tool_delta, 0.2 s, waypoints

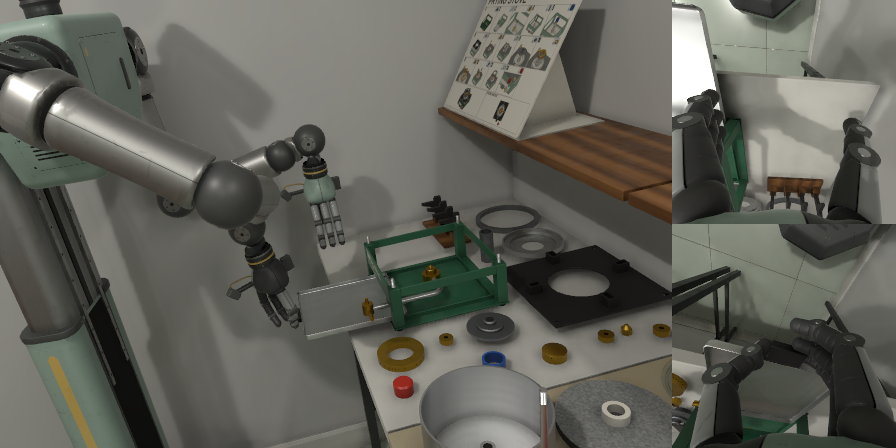R -212 624 1009, 17 99 2, -53 7 84, 22, tips 0 -23 145, 23 16 145, 0 17 145, -23 28 148. L -114 533 1250, 1 100 0, -17 0 98, 126, tips 0 79 143, 23 -76 145, 0 -77 145, -23 -76 145. Base. Camera 1448, -7 38 92, 99 17 0

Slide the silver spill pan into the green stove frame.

R482493503500500500485t500510497i500499500m500499500r500483496 L500500500t500500500i500500500m500501500r500499500 B500500500
